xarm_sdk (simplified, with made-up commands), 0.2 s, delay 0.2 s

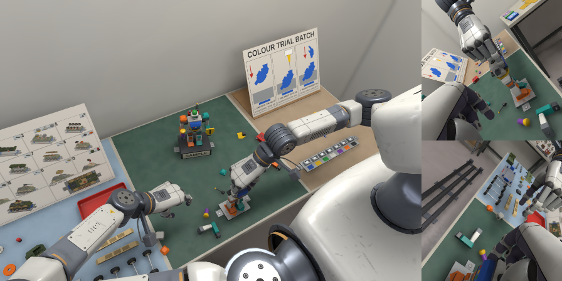R 345 4 147, 2 1 -100, 0 100 1, 22, tips 17 21 124, 16 70 126, 7 45 63, -10 43 56, -22 42 51. L 383 203 153, 2 -26 -97, -9 96 -26, 27, tips 15 -18 124, 15 -76 125, 7 -44 74, -10 -40 66, -21 -39 59. Base. Camera 40 340 960, 51 -34 -79, -50 -87 5
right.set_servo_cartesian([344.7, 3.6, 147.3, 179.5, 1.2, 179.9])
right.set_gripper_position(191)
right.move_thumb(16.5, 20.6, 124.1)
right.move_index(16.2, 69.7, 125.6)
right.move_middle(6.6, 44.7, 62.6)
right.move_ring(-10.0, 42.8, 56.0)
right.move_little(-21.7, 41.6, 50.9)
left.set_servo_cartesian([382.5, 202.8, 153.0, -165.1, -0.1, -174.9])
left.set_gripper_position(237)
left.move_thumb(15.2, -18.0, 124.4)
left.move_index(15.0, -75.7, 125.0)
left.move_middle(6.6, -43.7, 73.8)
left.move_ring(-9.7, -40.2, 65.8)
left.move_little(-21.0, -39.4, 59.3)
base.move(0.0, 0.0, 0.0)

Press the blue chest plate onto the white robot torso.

right.set_servo_cartesian([344.5, 3.4, 149.4, 179.5, 1.3, 179.9])
right.set_gripper_position(55)
right.move_thumb(18.3, 40.6, 119.2)
right.move_index(18.2, 49.8, 120.1)
right.move_ring(-10.1, 43.1, 55.9)
right.move_little(-21.1, 40.7, 51.6)
left.set_servo_cartesian([383.0, 202.9, 153.0, -165.2, -0.2, -174.9])
left.move_thumb(15.2, -17.6, 124.4)
left.move_index(15.1, -76.4, 125.1)
left.move_middle(6.7, -44.0, 73.1)
left.move_little(-20.8, -39.4, 59.3)
base.move(-0.1, 0.1, 0.0)
